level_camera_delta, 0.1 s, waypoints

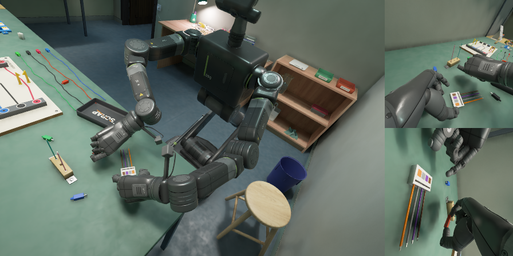R -193 560 418, -66 74 15, -28 -6 -96, 18, tips 18 24 107, 18 68 108, 6 45 62, -10 43 56, -22 42 51. L -67 543 336, -24 67 71, 93 -6 37, 38, tips 15 -10 124, 15 -83 126, 7 -43 74, -10 -40 66, -22 -39 60. Base. Camera 597, 16 66 73, 97 -24 0

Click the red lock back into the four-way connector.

R521498492478516476484t501513494i503486494m500500500r500500500l500500500 L500500501500500500499t500501500i500499499m500500500r500499499l500500500 B500500500
